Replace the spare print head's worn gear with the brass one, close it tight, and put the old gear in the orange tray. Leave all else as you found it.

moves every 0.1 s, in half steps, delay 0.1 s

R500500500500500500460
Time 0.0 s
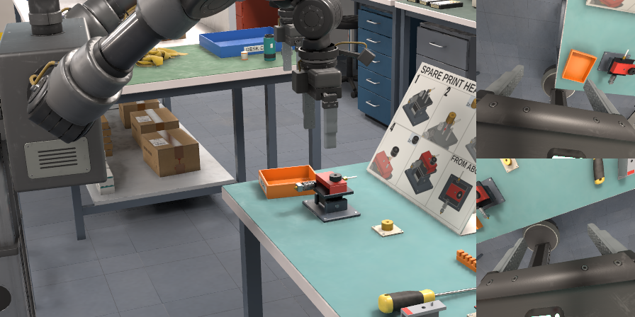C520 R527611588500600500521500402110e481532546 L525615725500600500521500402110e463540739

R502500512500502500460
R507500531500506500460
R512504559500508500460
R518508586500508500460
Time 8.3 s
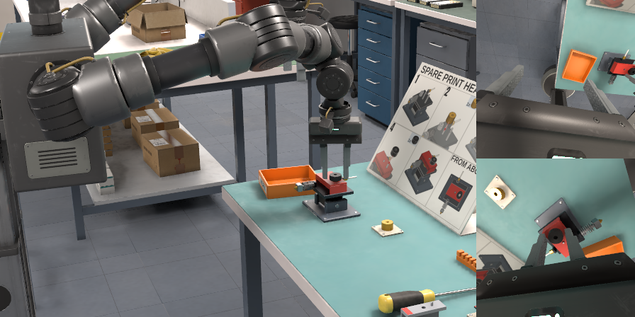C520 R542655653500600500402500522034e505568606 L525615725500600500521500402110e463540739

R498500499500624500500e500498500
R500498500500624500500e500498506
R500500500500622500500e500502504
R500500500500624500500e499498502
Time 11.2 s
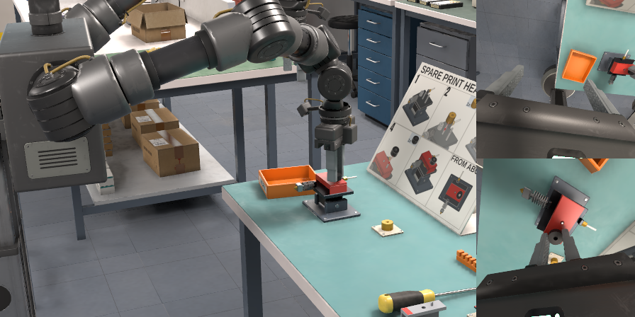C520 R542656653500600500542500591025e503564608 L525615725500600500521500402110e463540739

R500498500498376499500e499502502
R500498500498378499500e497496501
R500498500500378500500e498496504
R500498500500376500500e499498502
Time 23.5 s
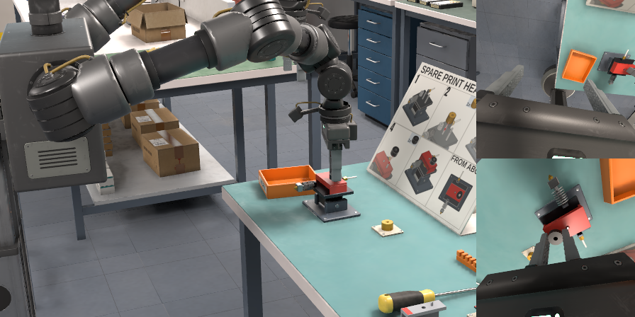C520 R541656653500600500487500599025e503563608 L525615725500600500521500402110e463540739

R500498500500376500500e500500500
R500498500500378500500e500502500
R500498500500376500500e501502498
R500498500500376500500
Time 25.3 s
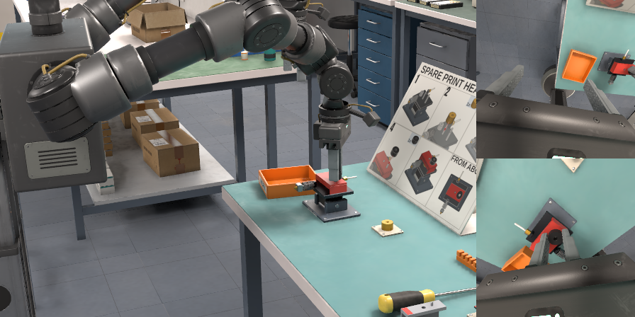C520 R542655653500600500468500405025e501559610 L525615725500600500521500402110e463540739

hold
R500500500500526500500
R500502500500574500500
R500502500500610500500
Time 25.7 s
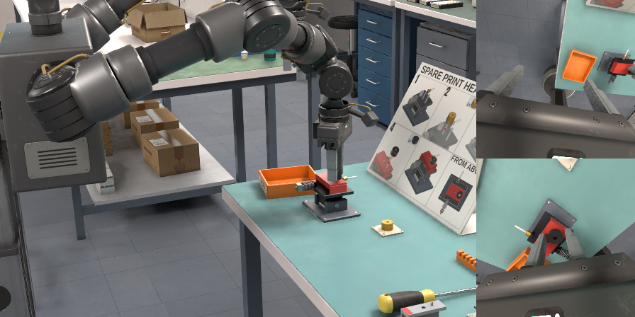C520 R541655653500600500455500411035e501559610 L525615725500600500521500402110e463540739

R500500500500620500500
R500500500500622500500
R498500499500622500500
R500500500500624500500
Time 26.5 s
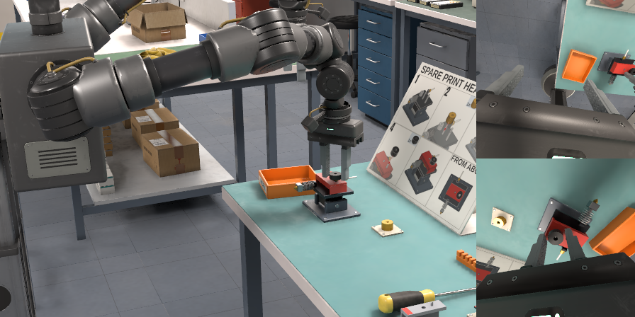C520 R542655653500600500422500563035e505570606 L525615725500600500521500402110e463540739

R498500499500622500500e499496502
R500498500500622500500e499498502
R500500500500624500500e500502500
R500500500500622500500e500500500
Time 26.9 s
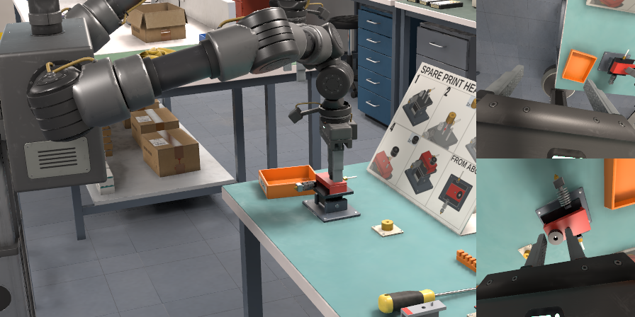C520 R542655653500600500499500600035e505569606 L525615725500600500521500402110e463540739

R498500499500624500500e500498500
R498500499500624500500e501502503
R500500500500624500500e500502504
R500500500500624500500e500502500
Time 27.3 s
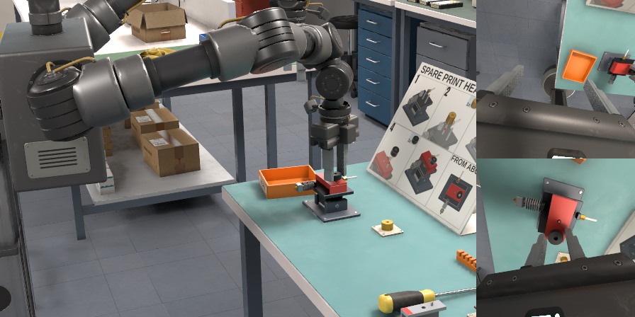C520 R541655653500600500578500563035e505569606 L525615725500600500521500402110e463540739

R500500500500624500500e499498502
R500500500500624500500e499500502
R500500500500622500500e499500502
R498500499500596500466
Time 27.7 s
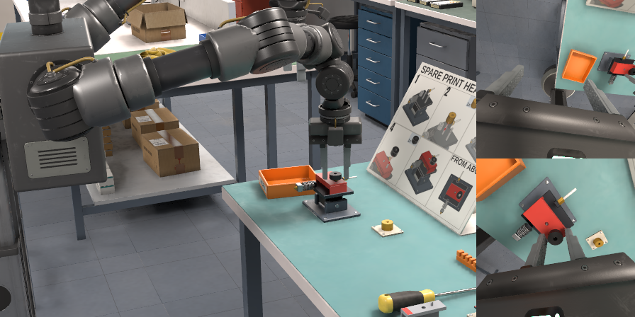C520 R542656653500600500598500479035e505569606 L525615725500600500521500402110e463540739

R498498499500548500500
R500500500e499496497
hold
R500500500500500500500
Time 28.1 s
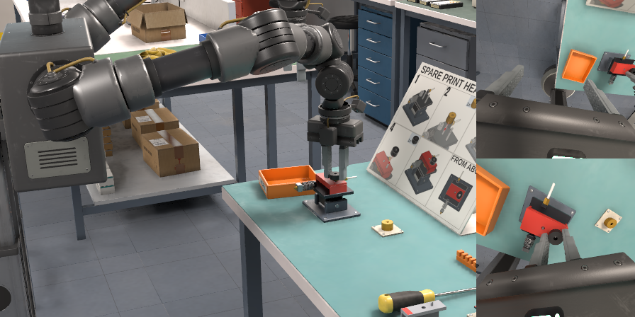C520 R541656653500600500586500448025e505570606 L525615725500600500521500402110e463540739

hold
R500500500500474500500
R500500500500426500500
R500500500500390500500
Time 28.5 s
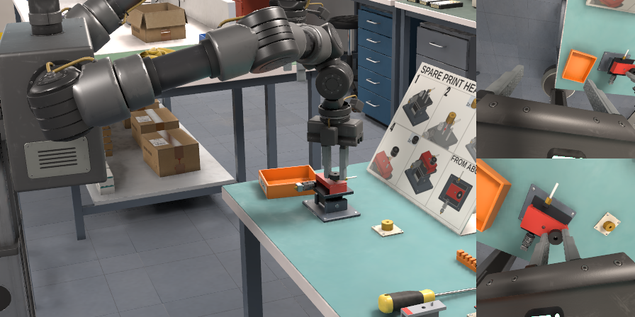C520 R541656653500600500592500460025e505569606 L525615725500600500521500402110e463540739

R500498500500376500500e490470509
R500498500500376500500
R500498500500378500500e495486507
R500498500500378500500e499498502
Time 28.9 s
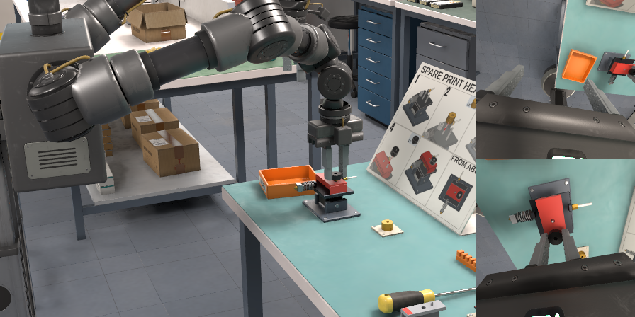C520 R542656653500600500589500546025e503564607 L525615725500600500521500402110e463540739

R500498500500376500500e500500500
R500498500500378500500e500500500
R500498500500378500500e499498502
R498498499500378500500e499498502
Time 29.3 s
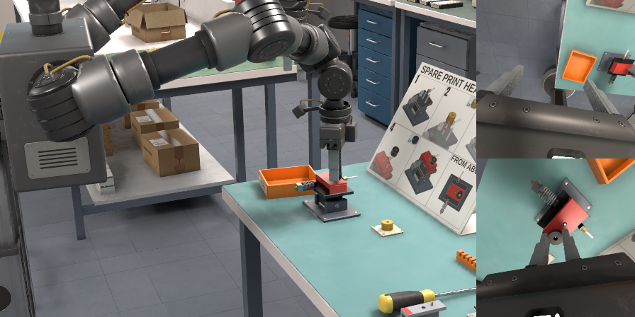C520 R542656653500600500520500598025e503564608 L525615725500600500521500402110e463540739

R498496499500378500500e500498500
R498496499500378500500e500498500
R498496499500378500500e500498500
R498496499500376500500e500500500
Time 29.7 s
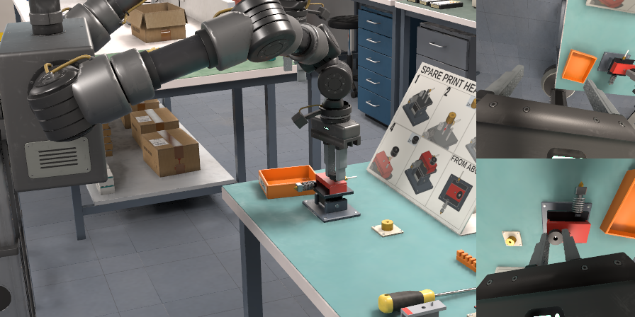C520 R542656653500600500436500577025e503563608 L525615725500600500521500402110e463540739

R500496500500376500500e500500500
R500496500500376500500e500500500
R500496500500378500500e498496499
R500496500500378500500e497494501
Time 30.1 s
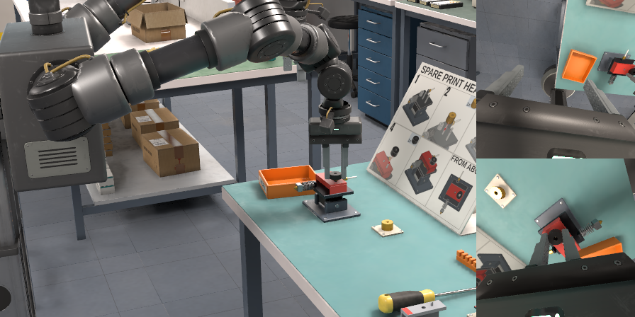C520 R542655653500600500400500498025e503563608 L525615725500600500521500402110e463540739

R500496500500378500500e497494501
R500494500500378500500
R500494500500376500500
R498496499500404500500
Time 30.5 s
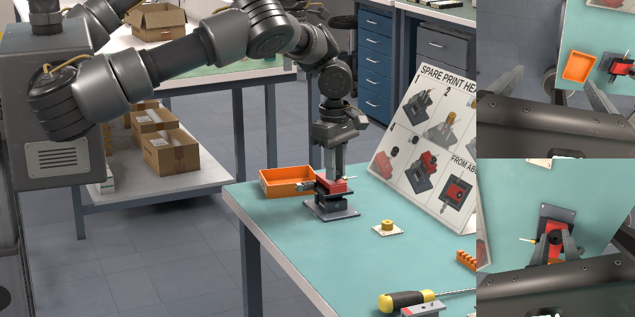C520 R542655653500600500439500421025e503562608 L525615725500600500521500402110e463540739

R498500499500450500500
hold
hold
hold
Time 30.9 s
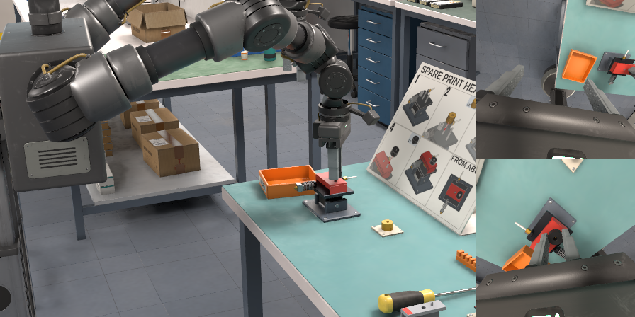C520 R541655653500600500468500405025e501559610 L525615725500600500521500402110e463540739

R500484500500508500500
R500472496500516500500
R503474471500524500500
R509490443500530500500
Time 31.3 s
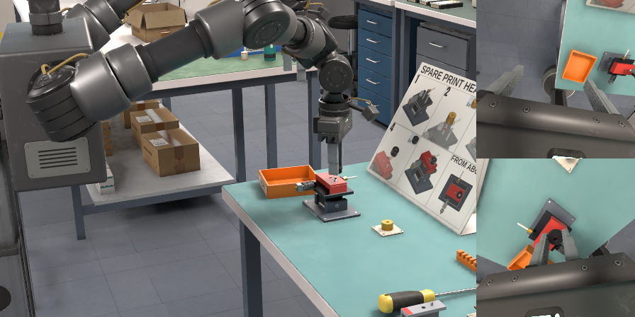C520 R542651653500600500461500408025e501557609 L525615726500600500521500402110e463540739

R514516419500532500500
R515544413500532500500
R513574423499532502500
R510588446500530500500
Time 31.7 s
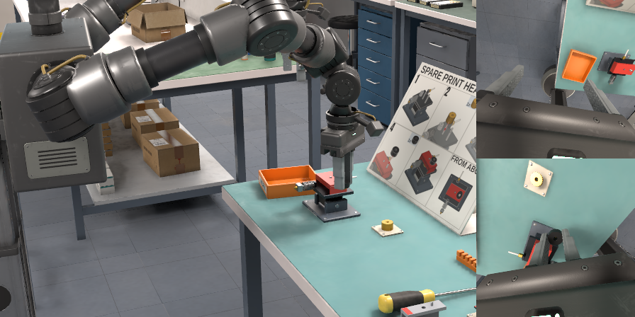C520 R544657636500600500441500420025e504558596 L525615725500600500521500402110e463540739

R505586472500522500500e522574472
R499574491500514500500e517570485
R500550500
R500530500
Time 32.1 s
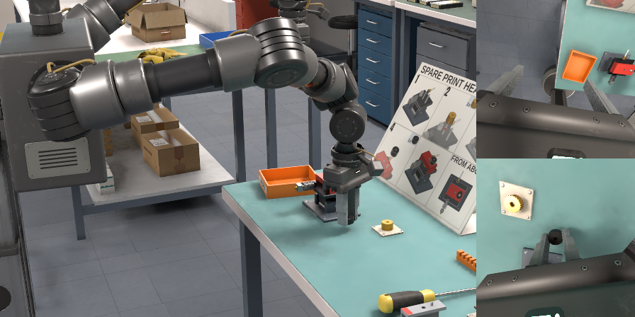C520 R545674631499600500430499429025e508572590 L525615725500600500521500402110e463540739

hold
R498502499
hold
R500500500500502500500
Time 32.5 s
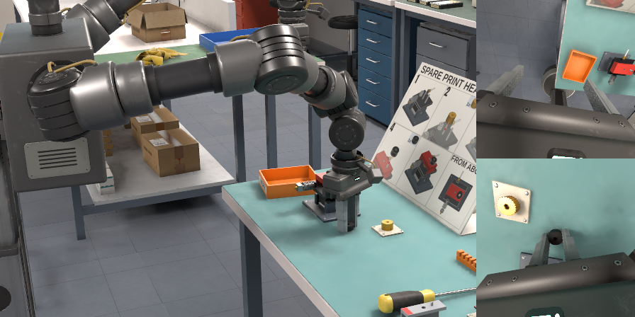C520 R545676631500600500430500429025e509575591 L525615725500600500521500402110e463540739

hold
hold
R500500500500500500518
hold
hold
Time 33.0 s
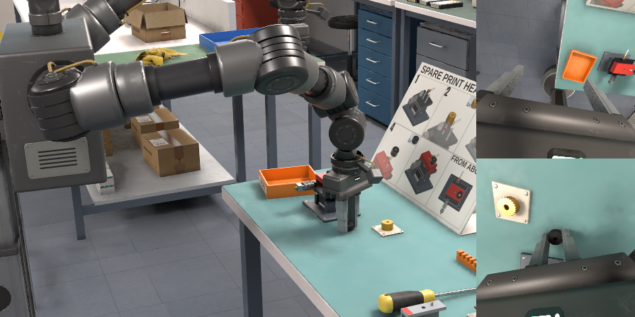C520 R545676631500600500429500430025e509575591 L525615725500600500521500402110e463540739

hold
R500500500
hold
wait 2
R500482500
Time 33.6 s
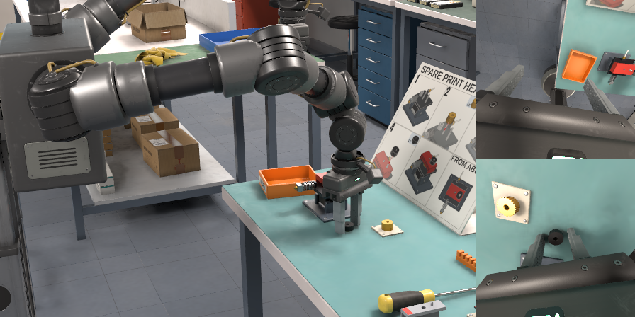C520 R545676631500600500429500429043e509575591 L525615725500600500521500402110e463540739

R500460500
R500434500501510498500
R496418505500520500513
R491410531500524500500
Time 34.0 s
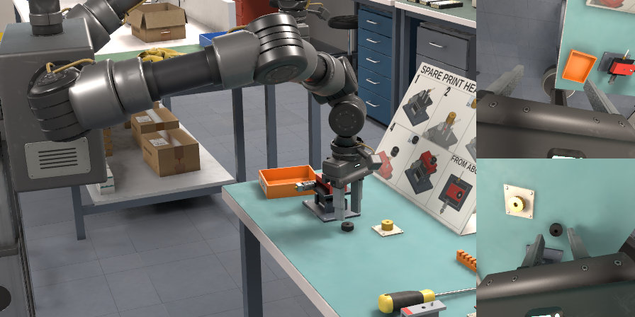C520 R545666631500600500426500433043e508570589 L525615725500600500521500402110e463540739

R486414564500526500500
R483432588499526502500 L499500502
R481454598499526502500
R482488590500524500500
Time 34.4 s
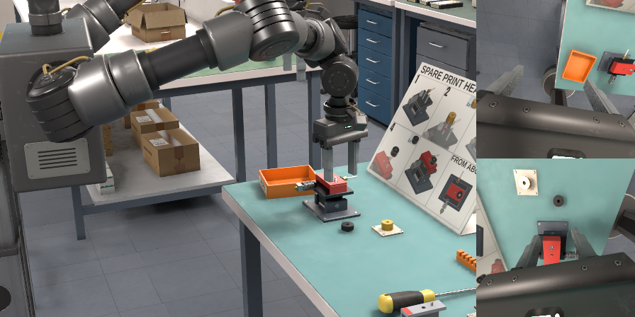C520 R542650645500600500415500448056e505561597 L525615725500600500521500402110e463540739

R486514574500524500500
R491538542500524500500
R496550514500522500500
R500546500500514500500
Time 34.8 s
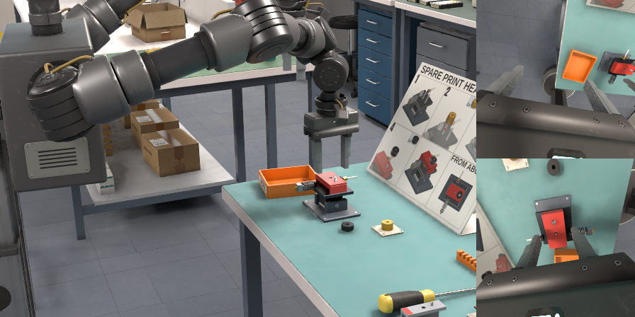C520 R540654658500600500407500464056e503565611 L525615726500600500521500402110e463540739

R501532498
R500516500
R500506500
hold
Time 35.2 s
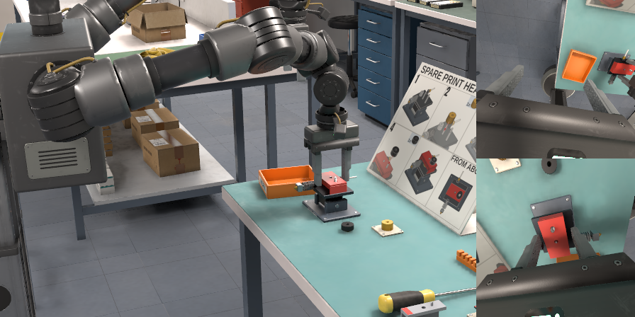C520 R540660658500600500405500468056e504570611 L525615725500600500521500402110e463540739

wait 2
R500500500500500500460
R498500499500500500460
R498500499500500500460
R500498500500500500460
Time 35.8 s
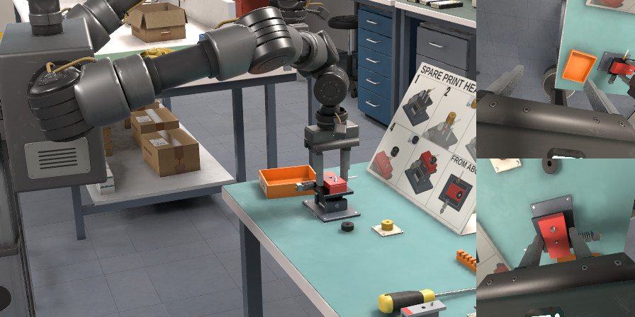C520 R540660658500600500405500468041e504570611 L525615725500600500521500402110e463540739

hold
hold
hold
hold
R498486499
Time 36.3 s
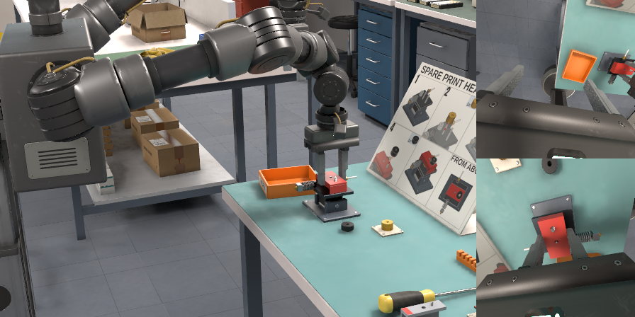C520 R540660658500600500405500468040e504570611 L525615725500600500521500402110e463540739

R500470500
R500454500
R497446497
R481454483
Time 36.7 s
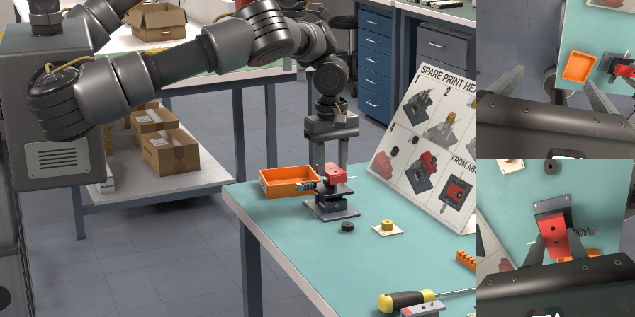C520 R540653658500600500405500468040e503566611 L525615725500600500521500402110e463540739

R464470466
R446496447
R436516436
R430536434
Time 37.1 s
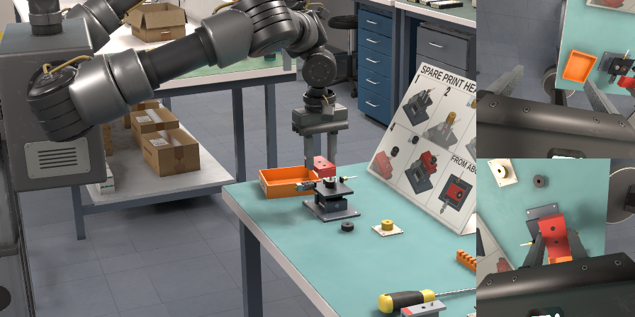C520 R532649650500600500405500468040e504560600 L525615726500600500521500402110e463540739

R433552437
R446570452
R462580467
R480578481
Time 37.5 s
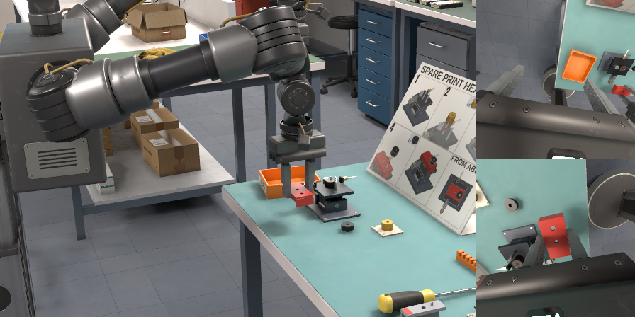C520 R519661638500600500405500468040e507565584 L525615725500600500521500402110e463540739

R492566492
R498544499
R499526502
R500512500
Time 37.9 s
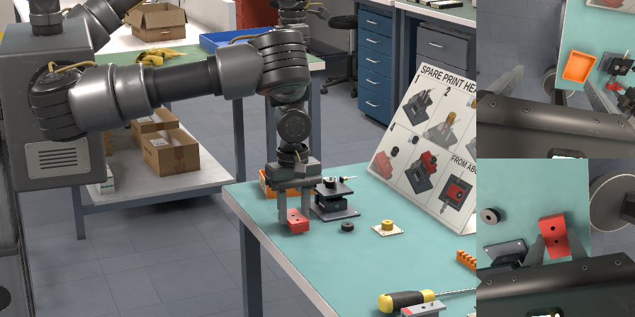C520 R518673636500600500405500468040e509574583 L525615725500600500521500402110e463540739

hold
hold
R500500500500500500516
hold
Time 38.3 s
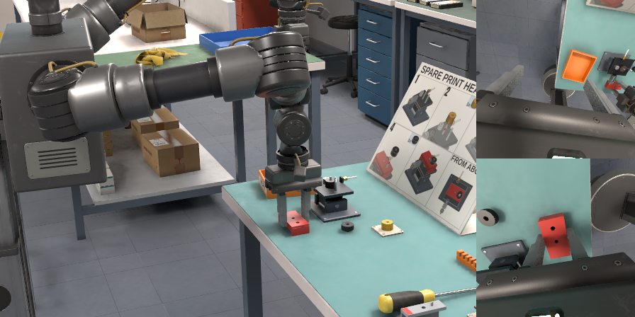C520 R518674636500600500405500468040e509576583 L525615725500600500521500402110e463540739

hold
hold
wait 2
R500480500
R501458503500500500479
